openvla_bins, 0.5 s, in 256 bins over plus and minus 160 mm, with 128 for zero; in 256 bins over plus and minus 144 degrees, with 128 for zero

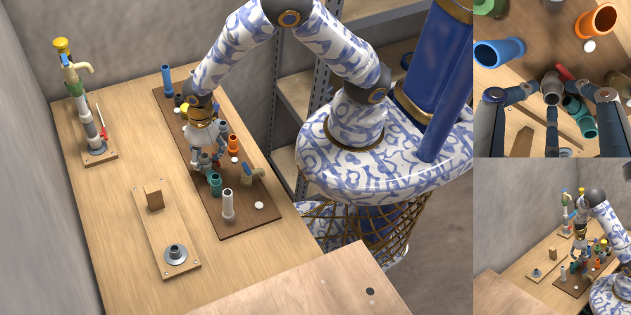R -90 1 1307, 1 63 77, 62 60 -50, 43, tips 0 -30 146, 26 15 146, -25 15 147. Base. Camera 1091, 0 -63 -78

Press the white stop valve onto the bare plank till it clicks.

128 128 128 128 128 128 44 128 136 128 122 124 128 136 123 129 128 128 128
